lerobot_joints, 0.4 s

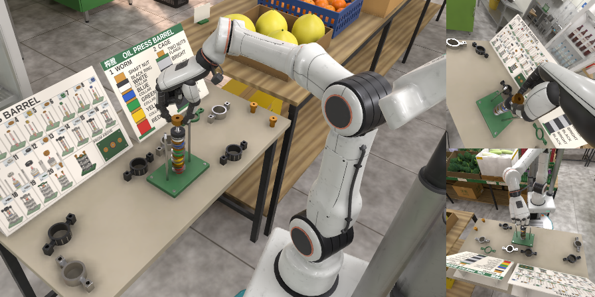R joints 33 -3 107 16 66 -83, 539 -169 235, 0 0 -100, 95 32 0, 15, tips 24 40 176, 22 90 178, 10 63 89, -14 61 80, -31 59 72. Torso joints 406. Base. Camera 73 635 959, 27 -69 -67, -91 -41 6
{"j1.pos": 32.7, "j2.pos": -3.5, "j3.pos": 106.6, "j4.pos": 15.9, "j5.pos": 66.3, "j6.pos": -83.4, "grip.pos": 11, "thumb_x.pos": 23.7, "thumb_y.pos": 39.9, "thumb_z.pos": 176.3, "index_x.pos": 21.6, "index_y.pos": 89.5, "index_z.pos": 177.9, "middle_x.pos": 9.6, "middle_y.pos": 63.5, "middle_z.pos": 89.1, "ring_x.pos": -14.1, "ring_y.pos": 60.8, "ring_z.pos": 79.8, "little_x.pos": -31.2, "little_y.pos": 59.3, "little_z.pos": 72.3, "t1.pos": 406.0, "forward.pos": 0.0, "left.pos": 0.0, "turn_left.pos": 0.0}

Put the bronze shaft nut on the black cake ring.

{"j1.pos": 32.6, "j2.pos": -3.1, "j3.pos": 108.3, "j4.pos": 17.2, "j5.pos": 64.1, "j6.pos": -84.0, "grip.pos": 0, "thumb_x.pos": 27.5, "thumb_y.pos": 67.1, "thumb_z.pos": 168.1, "index_x.pos": 26.0, "index_y.pos": 64.2, "index_z.pos": 169.6, "middle_x.pos": 9.6, "middle_y.pos": 62.7, "middle_z.pos": 89.1, "ring_x.pos": -14.3, "ring_y.pos": 60.5, "ring_z.pos": 80.0, "little_x.pos": -30.4, "little_y.pos": 58.9, "little_z.pos": 72.2, "t1.pos": 406.0, "forward.pos": 0.2, "left.pos": 0.0, "turn_left.pos": 0.0}
